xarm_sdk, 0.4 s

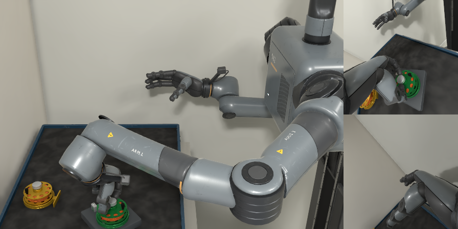R 422 -243 167, 81 58 -6, 58 -79 21, 96, tips 17 -13 122, 29 106 123, 6 107 125, -18 107 121. L 564 183 65, 0 1 -100, 22 97 1, 13, tips 17 -26 107, 26 -67 109, 6 -44 70, -13 -41 61. Base. Camera 472 1053 783, -6 -87 -48, -100 6 0
right.set_servo_cartesian([421.6, -242.7, 166.7, 106.6, -77.1, 109.2])
right.set_gripper_position(850)
right.move_thumb(16.8, -12.7, 121.9)
right.move_index(29.1, 106.0, 123.5)
right.move_middle(5.6, 107.0, 124.6)
right.move_ring(-18.0, 106.8, 121.1)
left.set_servo_cartesian([564.0, 182.6, 64.7, 179.4, 0.1, 167.1])
left.set_gripper_position(116)
left.move_thumb(16.7, -26.0, 107.0)
left.move_index(25.8, -67.2, 109.1)
left.move_middle(5.6, -44.0, 69.6)
left.move_ring(-13.2, -40.5, 61.3)
base.move(0.0, 0.0, 0.0)

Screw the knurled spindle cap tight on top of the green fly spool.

right.set_servo_cartesian([422.1, -244.4, 166.2, 106.6, -77.2, 109.1])
left.set_servo_cartesian([564.8, 183.9, 64.6, 179.9, 0.5, 213.5])
left.set_gripper_position(91)
left.move_thumb(17.6, -29.7, 108.0)
left.move_index(25.8, -63.3, 109.3)
left.move_middle(5.6, -44.0, 74.6)
left.move_ring(-13.2, -40.5, 66.3)
